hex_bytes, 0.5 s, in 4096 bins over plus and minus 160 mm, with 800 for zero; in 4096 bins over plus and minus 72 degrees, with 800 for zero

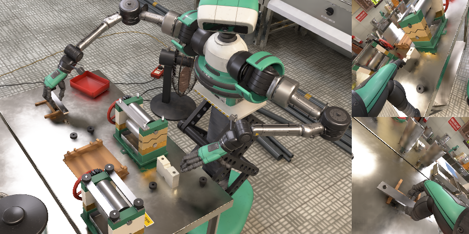R -434 1145 1517, 0 100 1, -81 0 -58, 18, tips 15 30 124, 24 63 125, 6 63 125, -10 42 56, -22 42 51. L 187 1110 1110, 0 100 0, 100 0 4, 96, tips 15 36 106, 21 -130 107, 4 -130 108, -12 -131 105, -31 -125 83. Base. Camera 1183, 5 62 78, 100 -7 0

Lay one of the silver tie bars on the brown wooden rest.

80A7F38BC80180080DF72800800800800800800800800800800800800800800800800800800800800800000800800800800800800800800800800800800800800800800800800
